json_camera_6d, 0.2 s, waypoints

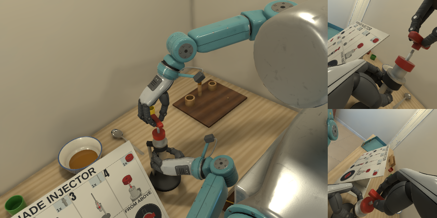R -22 31 853, 8 77 64, -88 36 -32, 11, tips 15 33 124, 23 59 125, 6 59 125. L -5 141 940, -38 -28 88, 89 -35 27, 25, tips 15 -27 124, 25 -66 126, 6 -66 125. Base. Camera 857, -10 -76 -65
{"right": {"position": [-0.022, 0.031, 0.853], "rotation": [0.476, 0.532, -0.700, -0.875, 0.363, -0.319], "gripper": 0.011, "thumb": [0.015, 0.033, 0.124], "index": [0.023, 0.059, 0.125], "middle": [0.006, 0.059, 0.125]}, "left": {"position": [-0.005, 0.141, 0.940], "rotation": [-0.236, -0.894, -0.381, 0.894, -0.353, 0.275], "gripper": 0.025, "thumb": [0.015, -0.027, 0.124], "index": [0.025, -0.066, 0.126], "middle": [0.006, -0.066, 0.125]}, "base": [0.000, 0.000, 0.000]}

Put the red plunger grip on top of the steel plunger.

{"right": {"position": [-0.021, 0.035, 0.857], "rotation": [0.477, 0.532, -0.700, -0.875, 0.360, -0.322], "gripper": 0.000, "thumb": [0.016, 0.048, 0.120], "index": [0.022, 0.051, 0.122], "middle": [0.006, 0.052, 0.123]}, "left": {"position": [-0.005, 0.141, 0.940], "rotation": [-0.235, -0.894, -0.381, 0.894, -0.352, 0.275], "gripper": 0.010, "thumb": [0.016, -0.041, 0.120], "index": [0.023, -0.056, 0.123], "middle": [0.006, -0.060, 0.122]}, "base": [0.000, 0.000, 0.000]}
